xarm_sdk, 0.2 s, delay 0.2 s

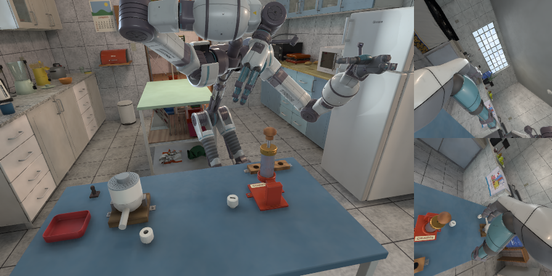R 597 -288 1188, -25 -18 -95, 59 -80 0, 100, tips 21 -2 153, 34 118 155, 9 118 155. L 738 104 1262, 1 -99 17, -100 -2 -8, 119, tips 21 14 152, 30 -130 154, 6 -130 154. Camera 1193 -757 1388, -80 42 -44, 49 87 -5
right.set_servo_cartesian([596.6, -287.9, 1188.3, 179.9, 17.8, 36.4])
right.set_gripper_position(716)
right.move_thumb(21.0, -2.5, 153.1)
right.move_index(33.7, 118.0, 154.9)
right.move_middle(9.0, 118.4, 154.7)
left.set_servo_cartesian([737.7, 104.3, 1262.2, -25.5, -79.4, 116.2])
left.set_gripper_position(850)
left.move_thumb(21.4, 13.5, 151.9)
left.move_index(29.9, -129.6, 153.6)
left.move_middle(5.8, -130.1, 154.5)

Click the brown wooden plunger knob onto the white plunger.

finish()
